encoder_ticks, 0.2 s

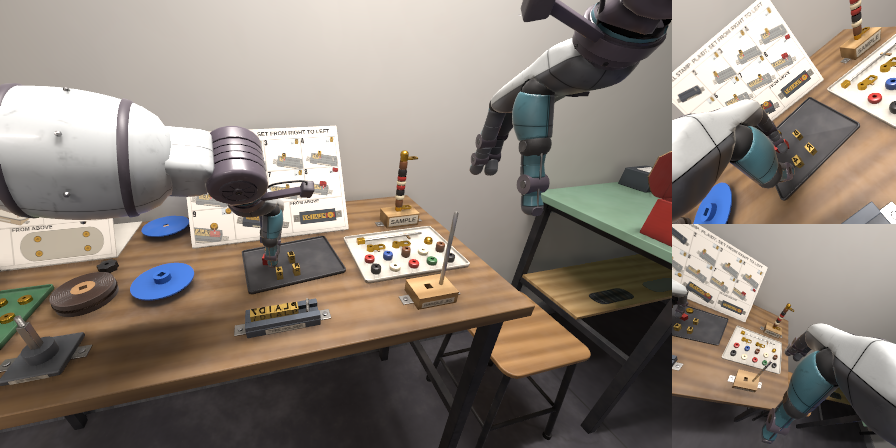R joints 136 58 -67 122 -102 97 -120, 659 -217 283, 0 0 -100, 100 0 0, 119, tips 21 -14 152, 30 130 154, 6 130 155. L joints 148 45 -112 113 65 -70 81, 779 148 74, -1 0 -100, -99 -13 1, 10, tips 21 -36 153, 23 -79 155, 9 -54 92. Torso joints 287. Camera 267 3 423, 88 2 -48, 3 -100 0
3595,2711,1287,3433,888,3152,682,119,21,-14,152,30,130,154,6,130,155,3731,2560,772,3330,2791,1256,2969,10,21,-36,153,23,-79,155,9,-54,92,287

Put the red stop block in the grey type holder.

3596,2711,1288,3433,889,3152,681,119,21,-14,152,30,130,154,6,130,155,3709,2568,770,3254,2801,1333,2858,9,21,-37,153,23,-79,155,9,-54,93,286
